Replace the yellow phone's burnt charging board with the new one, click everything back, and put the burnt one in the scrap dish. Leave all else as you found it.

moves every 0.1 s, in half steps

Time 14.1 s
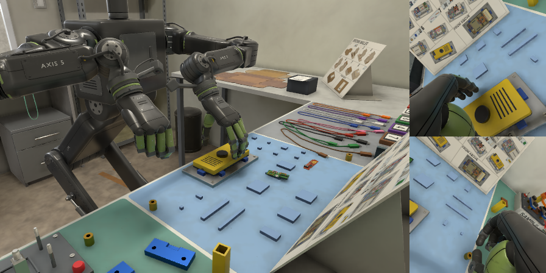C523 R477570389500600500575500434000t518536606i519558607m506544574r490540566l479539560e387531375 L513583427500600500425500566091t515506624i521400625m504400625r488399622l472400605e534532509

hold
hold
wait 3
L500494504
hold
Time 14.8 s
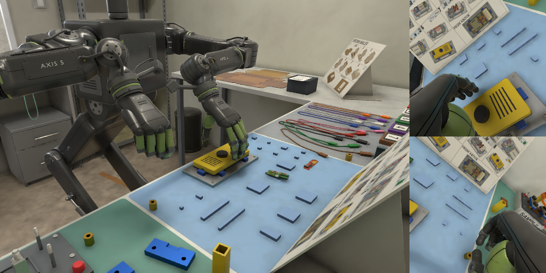C523 R477570389500600500575500434000t518536606i519558607m506544574r490540566l479539560e387531375 L513584427500600500425500566091t515506624i521400625m504400625r488399622l472400605e534532509

hold
hold
L502510501499498502500
L505522498
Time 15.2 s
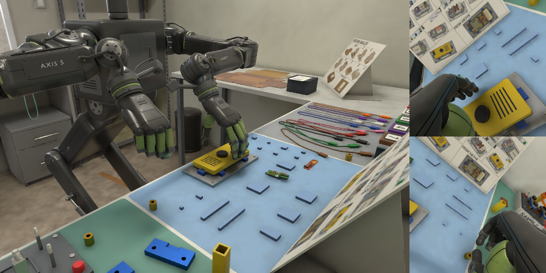C523 R477570389500600500575500434000t518536606i519558607m506544574r490540566l479539560e387531375 L513584427500600500425500566091t515506624i521400625m504400625r488399622l472400605e534532510

L504524500
L502518501
L499508502
hold
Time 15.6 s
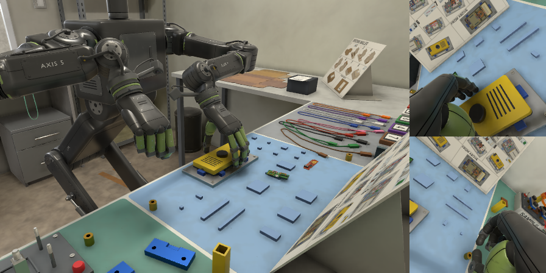C523 R477570389500600500575500434000t518536606i519558607m506544574r490540566l479539560e387531375 L514589426499600500424500566091t515506624i521400625m504400625r488399622l472400605e534535510

L499498502
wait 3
Lt500494500i500505500m500504500r500505500l500504502
hold
Lt500495500i500504500m500505500r500505500l500504502
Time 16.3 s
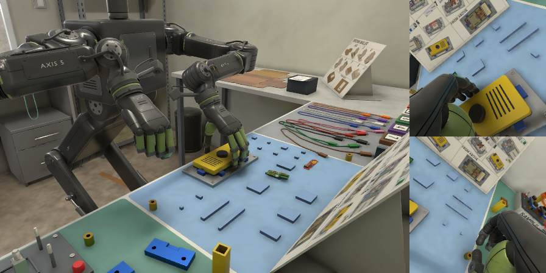C523 R477570389500600500575500434000t518536606i519558607m506544574r490540566l479539560e387531375 L514589426500600500424500566082t515501624i521405626m504403625r488403622l472403606e534535510

Lt500495500i500504500m500505500r500505500l501504502
Lt499494500i500505500m500505500r500505500l501504502
Lm500505500r500505500l500504502
Lt500495500i500499500m500505500r500505500l500504501
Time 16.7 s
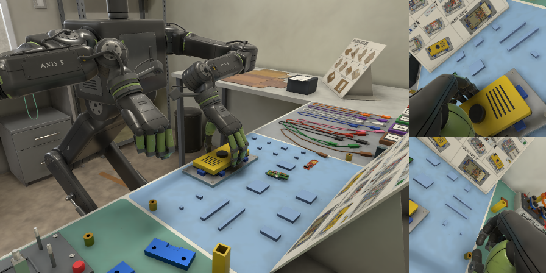C523 R477570389500600500575500434000t518536606i519558607m506544574r490540566l479539560e387531375 L514589426500600500424500566072t515496624i521409625m504409626r488409621l472410609e534535510

Lt500489500i500505500m500502499r500501500l500503501
Lt502464495i500519499m500508499r500504500
Lt505444484i499531497m500515498r500508500
Lt506438478i499534496m500519498r500510500l500501500
Lt506438476i499537494m500521497l500502500
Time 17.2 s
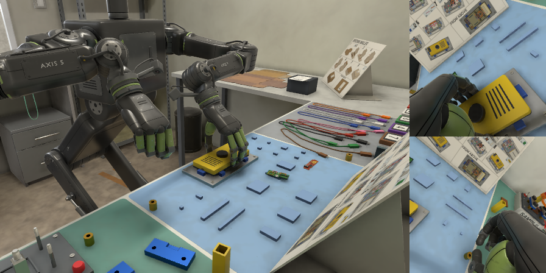C523 R477570389500600500575500434000t518536606i519558607m506544574r490540566l479539560e387531375 L514589427499600500425500566068t515492625i521410625m504409625r487409621l473412609e534535510

L501494503l500503500
L501488503
L501480503
L501474503
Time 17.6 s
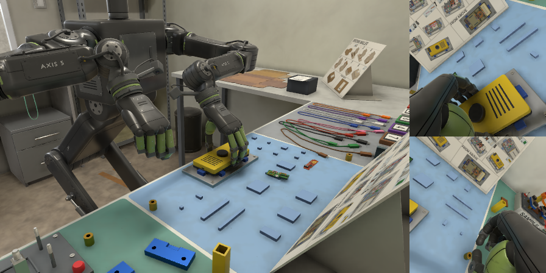C523 R477570389500600500575500434000t518536606i519558608m506544574r490540566l479539560e387531375 L514587426499600500425500566068t516492625i520410625m504409625r487409621l473415609e534535510

L499468502
L499478502
L499482502e500482496
L499482502e501486498
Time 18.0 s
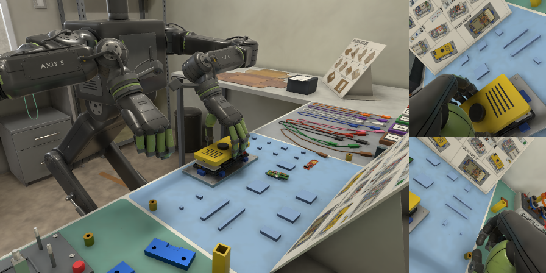C523 R477571389500600500575500434000t518536606i519558608m506544574r490540566l479539560e387531375 L514582426500600500424500566067t517492625i520410625m503409625r487410622l473415609e534531510

L498486503e499492497
hold
hold
L499498502t503439476r501510500
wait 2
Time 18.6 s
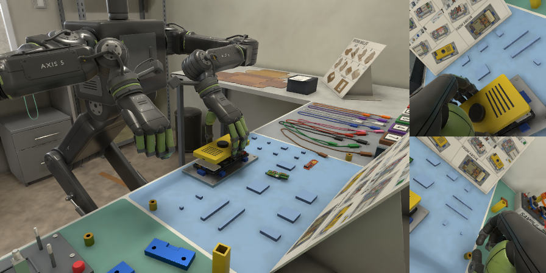C523 R477570389500600500575500434000t518536606i519558608m506544574r490540566l479539560e387531375 L514581426499600500424500566067t516492625i520410625m503409625r487410622l473415609e534530510

L503480506
L510464515499504502500
L533466539499514502500
R503498504 L556478563500524500500
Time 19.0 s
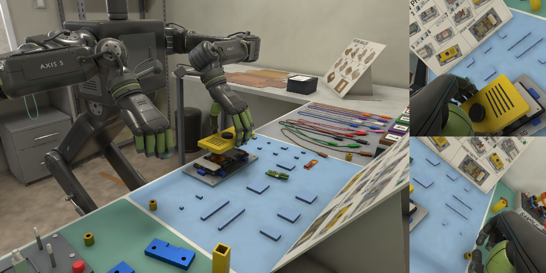C523 R477570389500600500575500434000t518536606i519558608m506544574r490540566l479539560e387531375 L519576432499600500429499571067t516492625i520410625m503409625r487410622l473415609e537528515

R510498506500494500500 L571488578500530500500t502439476m501521497e536494616
R520498509500486500500 L575496583499532502500e526498622
R532500513500476500500e520514497 L573498582499532502500e518500623
R544504515499470497500e528520495 L571500581500530500500e504500617
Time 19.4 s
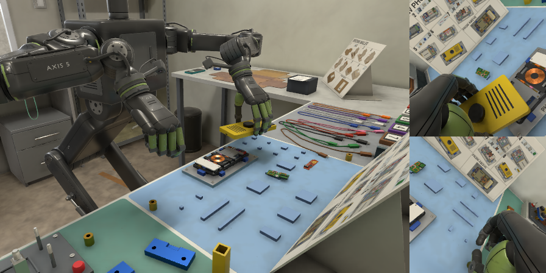C523 R481570390500600500582500442000t518536606i519558608m506544574r490540566l479539560e390532374 L533575447498600500445499584067t514492625i520410625m504409625r487409622l473415609e543528541

R549506518499464497500 L571500581500530500500e497500608
R551502519499462497500 L573496582500532500500
R553504520501464498500 L575498583500532500500
R553504520501464498500 L573500582500532500500
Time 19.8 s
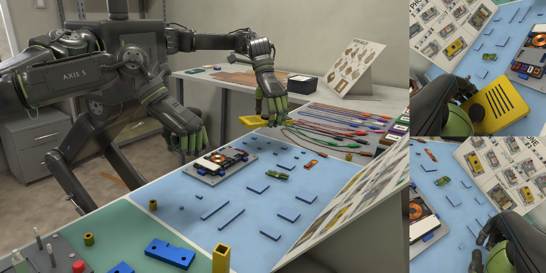C523 R494572394501600501595499469000t518536606i519558608m506544574r490540566l479539560e398536373 L551575466498600500468499595067t514492625i520410625m504409625r487409622l473415609e541528563

R554504519499464497500 L573500582500532500500
R552504518499464497500 L574502580500530500500
R551504519501462498500 L569512578500530500500
R551504519502462497500 L562524569500528500500
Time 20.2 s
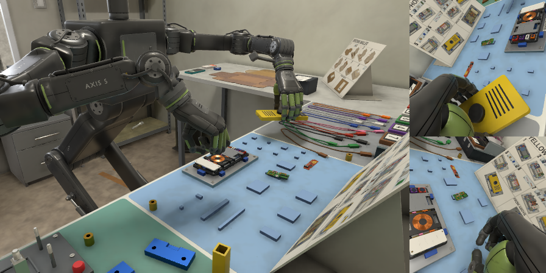C523 R505573398502600502600498497000t518536606i519558608m506544574r490540566l479539560e407539373 L566578483498600501490499599067t514492625i520410625m504409625r487409622l473415609e538530575

R552504518500464496500 L540534548500520500500e493514512
R550504517499464497500 L518536521e498506503
R550504517501462498500 L505522507e500504500
R550504517501462498500
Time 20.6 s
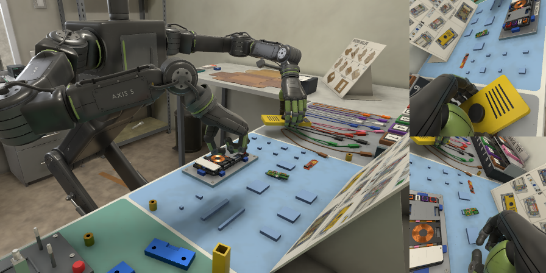C523 R517575402503600503597496524000t518536606i519558608m506544574r490540566l479539560e419542374 L571584488497600501496499600067t514492625i520410625m504409625r487409622l473415609e537533576

R550500517499464497500
R550504517499464497500
R552504518499464497500
R552504518499462497500
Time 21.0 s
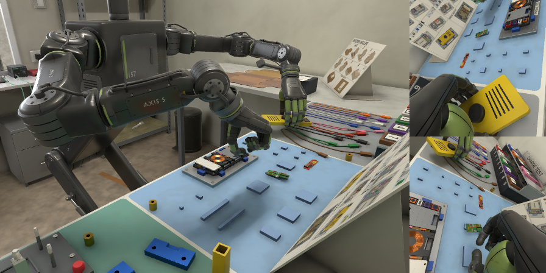C523 R529576405504600504587495549000t518536606i519558608m506544574r490540566l479539560e432544378 L571584488498600501496499600067t514492625i520410625m504409625r487409622l473415609e537533577

R552502518499462497500
R550504517501464498500 L497498501498502499500
R550504517501464498500
R550506517499464497500 L497498501500500500500
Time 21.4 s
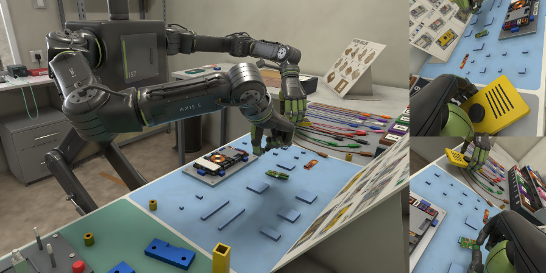C523 R540577409503600506570494571000t518536606i519558608m506544574r490540566l479539560e448544385 L571584488498600500497500600067t514492625i520410625m504409625r487409622l473415609e537533577

R548514517499464497500
R544524515499466497500
R529540509499478497500
R513548505499490497500
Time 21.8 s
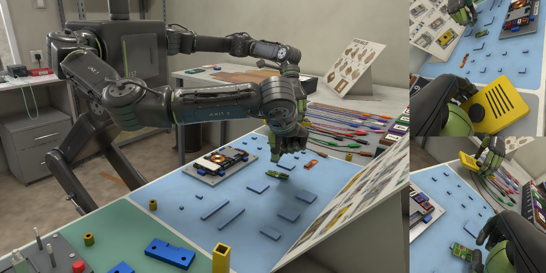C523 R549584412504600506554493584000t518536606i519558608m506544574r490540566l479539560e462543396 L571584488498600501496499600067t514492625i520410625m504409625r487409622l473415609e537533577

R501546498 L497496498
R497538498
R497520498500500500500e503502504
hold
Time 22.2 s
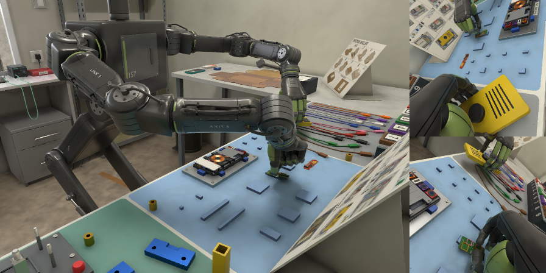C523 R549591412504600506553493584000t518536606i519558608m506544574r490540566l479539560e463546398 L571584488498600501496499600067t514492625i520410625m504409625r487409622l473415609e537533577

R498498499
hold
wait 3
R496496500 L497498498
L495498497
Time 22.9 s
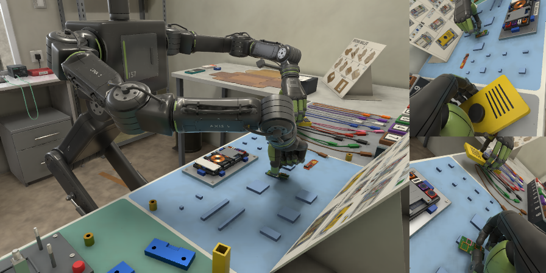C523 R549591412504600506553493584000t518536606i519558608m506544574r490540566l479539560e463546398 L571584488498600501496499600067t514492625i520410625m504409625r487409622l473415609e537533577

hold
R497498498
hold
hold
R495506497
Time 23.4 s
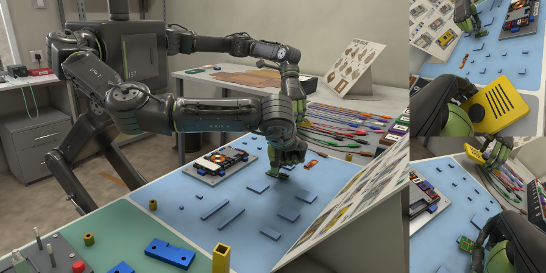C523 R549591412504600506553493584000t518536606i519558608m506544574r490540566l479539560e463546397 L571584488498600501496499600067t514492625i520410625m504409625r487409622l473415609e537533577

R493516496
R495518497
R496514500
R497508501
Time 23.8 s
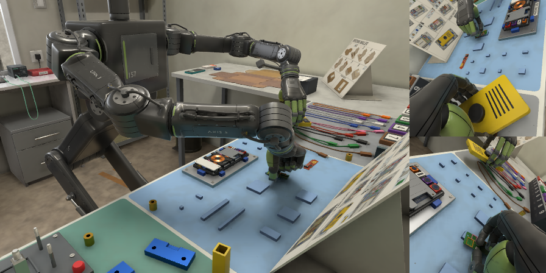C523 R548595411504600506553493584000t518536606i519558607m506544574r490540566l479539560e463548398 L571584488498600501496499600067t514492625i520410625m504409625r487409622l473415609e537533577

hold
hold
Rt500505500i500496501
hold
Rt500505500i500496501
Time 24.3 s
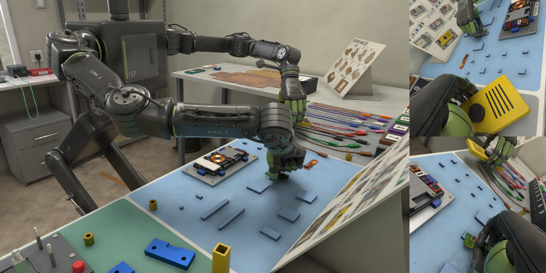C523 R549595411504600506553493584000t518539607i519555608m506544574r490540566l479539560e463548398 L571584488498600501496499600067t514492625i520410625m504409625r487409622l473415609e537533577

Rt500499500i499500500
Rt500502498i500497498m500500499r500500499l500500499
Rt501505497i501495497m500500497r500500497l501500497
Rt501506496i501493496
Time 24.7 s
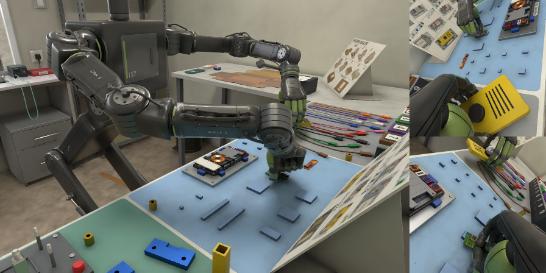C523 R549595411504600506553493584000t518539606i519555608m506544573r490540565l479539558e463548398 L571584488498600501496499600067t514492625i520410625m504409625r487409622l473415609e537533576

Rm500500497r500500497l501501497
Rm500500497r500500497
Rm500500497r500500497l500500498
Rt501507497m500500497r500500497l500500498
hold
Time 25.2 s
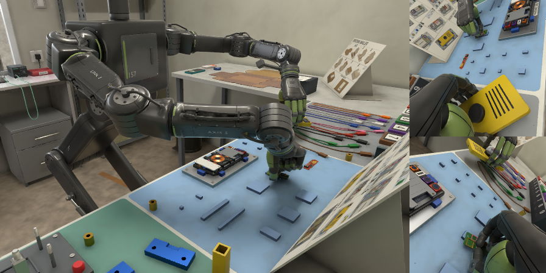C523 R549595411504600506553493584000t518539606i519555608m506544568r491540560l479540555e463548398 L571584488498600501496499600067t514492625i520410625m504409625r487409622l473415609e537533577

R497492501m500500497r500500497l500501498
R497486501
R498480499m500500497r500501498l500501498
R497478498
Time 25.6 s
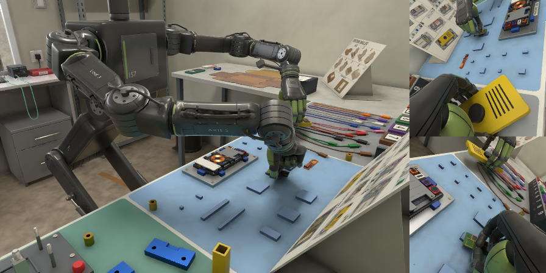C523 R549593411504600506553493584000t518539606i519554608m507544565r491540558l479541552e463547398 L571584488498600501496499600067t514492625i520410625m504409625r487409622l473415609e537533577

hold
Rm500501498r499501499l500501499
R497498501
hold
R497494501r500502499
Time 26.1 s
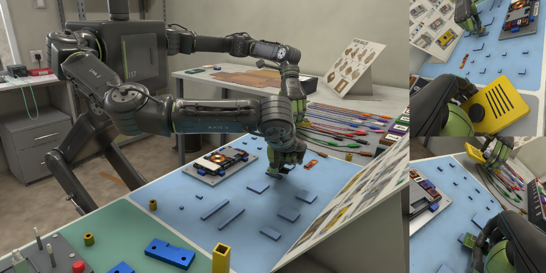C523 R548591411504600506553493584000t518539607i519554608m507545562r490542556l478542551e463546397 L571584488498600501496499600067t514492625i520410625m504409625r487409622l473415609e537533577

R499480502501502498500
R502466508501504498500
R515458531500514500500
R528462552500524500500
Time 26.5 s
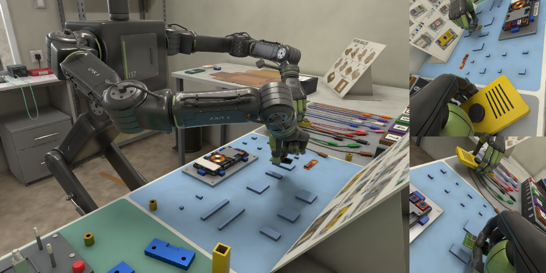C523 R551585416505600506559492580000t518539607i519554608m507545562r490543556l478542551e463545396 L570584488498600501496499600067t514492625i520410625m504409625r487409622l473415609e537533577

R534498562500528500500
R530536558500526500500e509516517
R516552537501516498500
R505542512501506498500
